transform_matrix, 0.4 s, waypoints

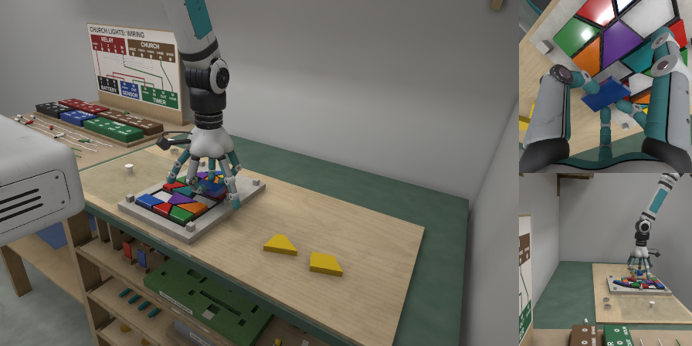R 507 29 74, 1 -1 -100, 100 5 1, 35, tips 0 -27 133, 95 -31 142, 15 20 132, -14 20 133, -95 -31 142. Base. Camera 20 -423 438, 75 49 -44, 57 -82 5
matrix: -0.047 0.999 0.007 0.507 0.999 0.047 -0.009 0.029 -0.010 0.007 -1.000 0.074; gripper: 0.035; thumb: 0.000 -0.027 0.133; index: 0.095 -0.031 0.142; middle: 0.015 0.020 0.132; ring: -0.014 0.020 0.133; little: -0.095 -0.031 0.142
base: 0.000 0.000 0.000

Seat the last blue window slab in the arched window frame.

matrix: -0.039 0.999 0.003 0.502 0.999 0.039 0.000 0.046 0.000 0.003 -1.000 0.057; gripper: 0.020; thumb: 0.000 -0.023 0.130; middle: 0.015 0.018 0.131; ring: -0.014 0.016 0.131; little: -0.095 -0.031 0.143
